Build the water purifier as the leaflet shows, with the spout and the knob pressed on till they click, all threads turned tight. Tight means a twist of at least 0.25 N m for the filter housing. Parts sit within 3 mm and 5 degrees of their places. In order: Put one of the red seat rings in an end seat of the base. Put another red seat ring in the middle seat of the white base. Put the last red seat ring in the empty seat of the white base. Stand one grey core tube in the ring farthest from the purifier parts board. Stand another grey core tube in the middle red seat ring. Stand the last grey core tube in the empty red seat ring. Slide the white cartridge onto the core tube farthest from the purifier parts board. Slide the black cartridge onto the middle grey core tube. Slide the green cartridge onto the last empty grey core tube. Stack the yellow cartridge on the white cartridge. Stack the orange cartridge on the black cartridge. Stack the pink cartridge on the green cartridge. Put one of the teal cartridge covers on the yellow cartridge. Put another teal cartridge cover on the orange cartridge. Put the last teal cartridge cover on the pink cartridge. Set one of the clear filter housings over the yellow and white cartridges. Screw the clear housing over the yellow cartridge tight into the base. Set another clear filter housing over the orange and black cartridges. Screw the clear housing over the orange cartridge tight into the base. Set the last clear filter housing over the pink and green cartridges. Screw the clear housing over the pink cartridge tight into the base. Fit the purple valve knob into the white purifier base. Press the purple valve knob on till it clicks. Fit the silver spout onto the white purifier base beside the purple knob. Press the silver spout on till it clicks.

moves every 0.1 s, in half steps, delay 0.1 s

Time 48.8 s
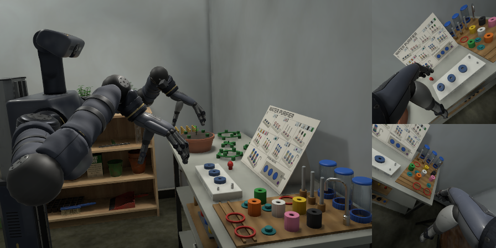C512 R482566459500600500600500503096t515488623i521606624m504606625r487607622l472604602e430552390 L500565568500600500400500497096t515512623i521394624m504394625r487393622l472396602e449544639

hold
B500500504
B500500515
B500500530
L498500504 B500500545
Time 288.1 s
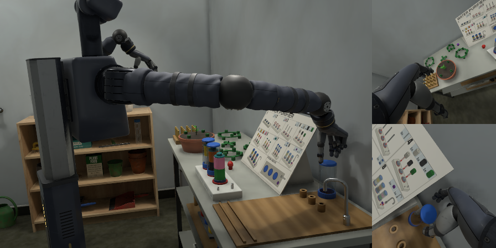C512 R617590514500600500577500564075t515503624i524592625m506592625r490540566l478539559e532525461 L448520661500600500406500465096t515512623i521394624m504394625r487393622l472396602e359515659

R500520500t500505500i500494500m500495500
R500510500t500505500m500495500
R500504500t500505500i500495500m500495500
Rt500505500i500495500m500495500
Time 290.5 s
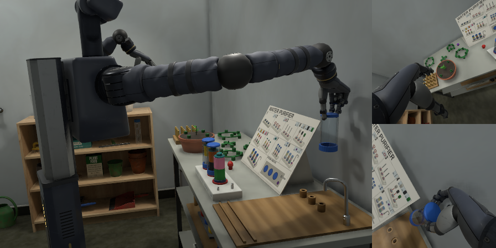C512 R617551515500600500577500564049t515515624i524578625m506579625r490541556l478541551e531510460 L448520661500600500406500465096t515512623i521394624m504394625r487393622l472396602e359515659

R471438510500498500500
R457446515500494500500
R431464522500484500500
R408482529500476500500
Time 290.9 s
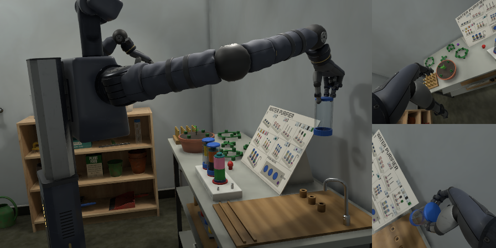C512 R612538516500600500576500565049t515515624i524578625m506579625r490543556l478542551e529505457 L448520661500600500406500465096t515512623i521394624m504394625r487393622l472396602e359515659

R398502533500474500500e472502447
R393518534501476501500
R393528534500478503500
R395530535500478503500
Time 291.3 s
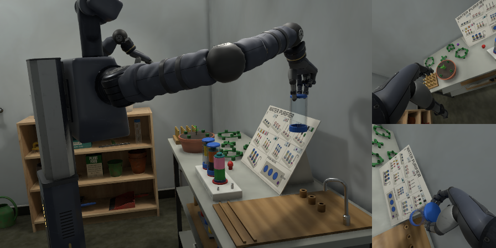C512 R591537523501600500563499577049t515515624i524578625m506579625r490543556l478542551e524505446 L448520661500600500406500465096t515512623i521394624m504394625r487393622l472396602e359516659

R395530535501476501500
R392528535501476501500
R392528535501478501500
R395528535500480503500e491502487
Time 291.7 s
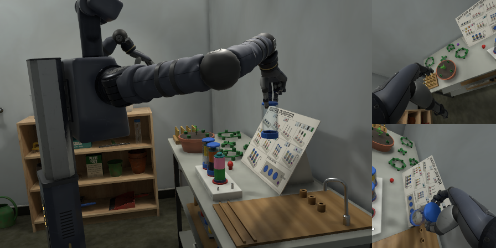C512 R569543530501600500550500587049t515515624i524578625m506579625r490543556l478542551e520509440 L448520661500600500406500465096t515512623i521394624m504394625r487393622l472396602e359516659

R395530535499482501500
R395528535500484500500
R395532532501482501500
R400532533501480501500
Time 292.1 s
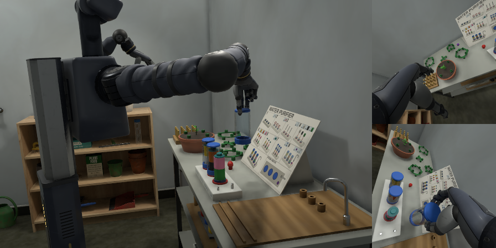C512 R546549538501600500538500593049t515515624i524578625m506579625r490543556l478542551e518510438 L448520661500600500406500465096t515512623i521394624m504394625r487393622l472396602e359515659

R421534525500480503500
R444530518499482501500
R471518510500488500500
hold
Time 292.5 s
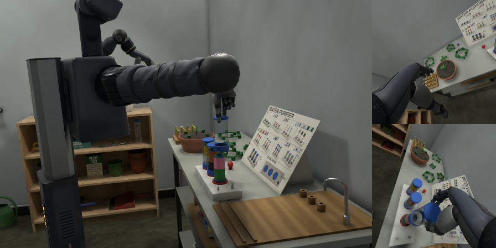C512 R530556543500600500526500597049t515515624i524578625m506579625r490543556l478542551e520511440 L448520661500600500406500465096t515512623i521394624m504394625r487393622l472396602e359515659

R499500499
hold
hold
R500504500
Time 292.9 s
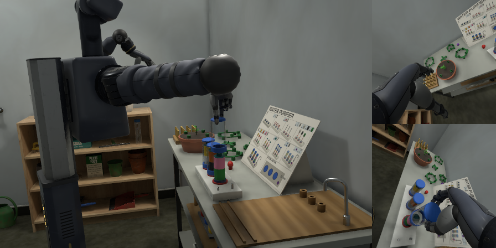C512 R527557543500600500522500598049t515515624i524578625m506579625r490543556l478542551e520511440 L448520661500600500406500465096t515512623i521394624m504394625r487393622l472396602e359515659

R500508500499500499500
R500508500
R500506500
R500508500
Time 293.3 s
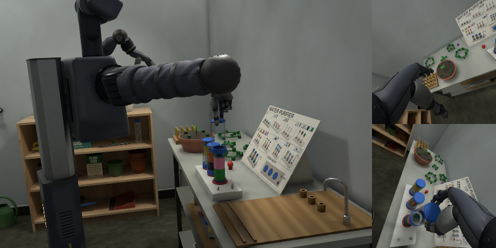C512 R528558543501600499522500598049t515515624i524578625m506579625r490543556l478542551e520511440 L448520661500600500406500465096t515512623i521394624m504394625r487393622l472396602e359515659

R499514499
R499534499e500502503
R500558500
R500574500
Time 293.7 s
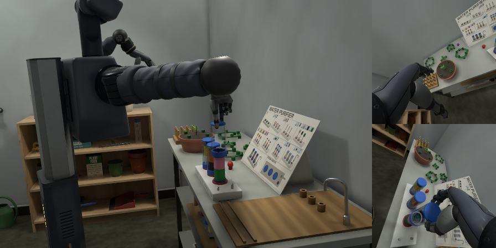C512 R527563543501600499522500598049t515515624i524578625m506579625r490543556l478542551e520512440 L448520661500600500406500465096t515512623i521394624m504394625r487393622l472396602e359515659

R500580500
R500570500
R499558499
R499538499
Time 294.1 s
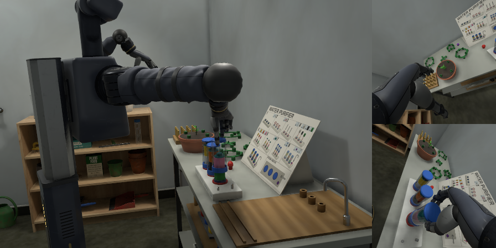C512 R528578543501600499522501598049t515515624i524578625m506579625r490543556l478542551e521517441 L448520661500600500406500465096t515512623i521394624m504394625r487393622l472396602e359515659

R500524500
R500514500
R500510500
hold
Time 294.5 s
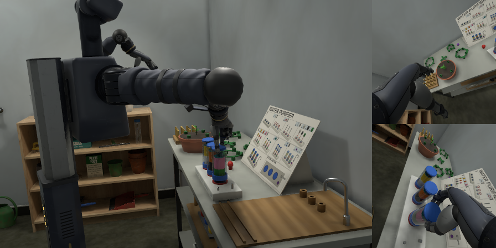C512 R527585543501600499522500598049t515515624i524578625m506579625r490543556l478542551e522519442 L448520661500600500406500465096t515512623i521394624m504394625r487393622l472396602e359515659

hold
hold
R501502499500516500500
R503502500501534501500
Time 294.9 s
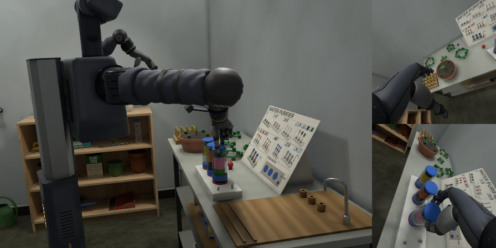C512 R527585543501600500523500597049t514514624i524578625m506579625r490543556l478542551e522519442 L448520661500600500406500465096t515512623i521394624m504394625r487393622l472396602e359515659

R501502499500558503500
R501502499499578501500
R503502500500592500500
R501502499500596500500
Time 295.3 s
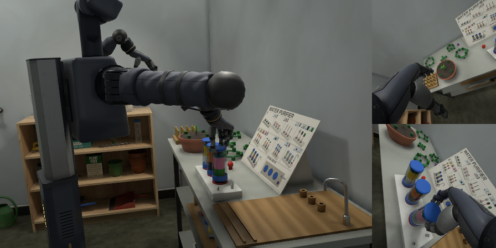C512 R528585543500600500564501577049t514515624i524578625m506579625r490543556l478542551e524521444 L448520661500600500406500465096t515512623i521394624m504394625r487393622l472396602e359515659

R501502499500598500500
R501502499499598499500e541522606
R501502499499598499500
R500502500497594500500e528514604
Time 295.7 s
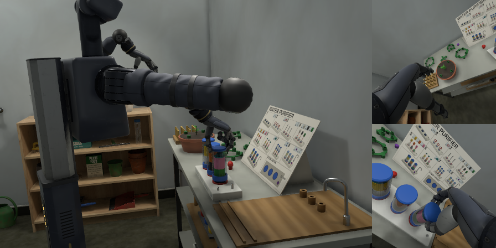C512 R528585544500600501596500526049t514515624i524578625m506579625r490543556l478542551e531526461 L448520661500600500406500465096t515512623i521394624m504394625r487393622l472396602e359515659

R499502499497562500500
R499502499499526499500
hold
hold
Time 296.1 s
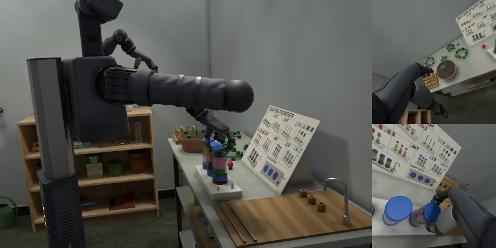C512 R528585544501600500598499480049t514515624i524578625m506579625r490543556l478542551e535529475 L448520661500600500406500465096t515512623i521394624m504394625r487393622l472396602e359515659

R499500499499498501500t501514498i499493499m501492498e503486500
R499498499t500506500i500497500m500497500e504476499
R499496499500494500500t499499500i500501500m500501500e503474495
R499494499500484500500t499498500i500502500m499502500e499480487
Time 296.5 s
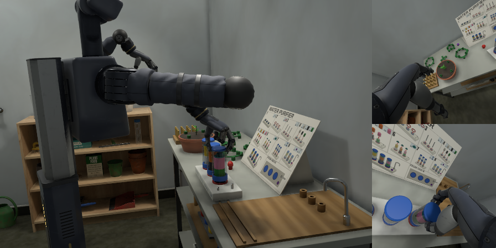C512 R528585544500600500598500481050t515514624i524579625m506579625r490543556l478542551e535526475 L448520661500600500406500465096t515512623i521394624m504394625r487393622l472396602e359515659

R499494499500448500500t499497500i500503500m500503500
R500496500500414500500t499496500i500503500m500504500
R500500497500396500500t500497500i500503500
R500500497500392500500m500501500r500499502l500500502
